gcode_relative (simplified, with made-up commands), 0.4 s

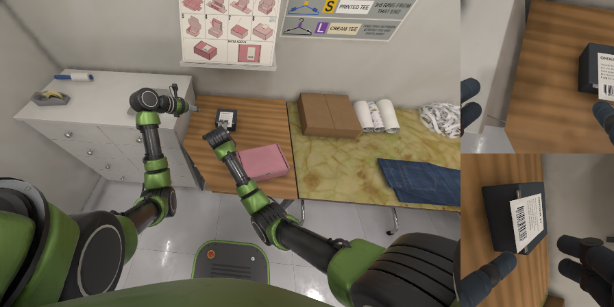R 679 90 875, 93 0 -37, 37 0 93, 35, tips 0 -27 145, 12 26 147, -12 26 146. L 679 267 981, 64 4 -76, 6 -100 0, 99, tips 0 59 146, 12 -58 147, -12 -57 146. Base. Camera 104 8 1532, 54 5 -84, 9 -100 0

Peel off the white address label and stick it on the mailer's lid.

T1 G91 G1 X31.8 Y4.6 Z-46.6 A0.0 B-11.8 C-0.8 S22.7
T1 M100 (thumb) 0.0 3.6 0.0
T1 M100 (index) 0.0 -3.8 0.0
T1 M100 (middle) 0.0 -3.6 0.0
T2 G91 G1 X0.0 Y0.0 Z0.0 A0.0 B0.0 C0.0 S99.1
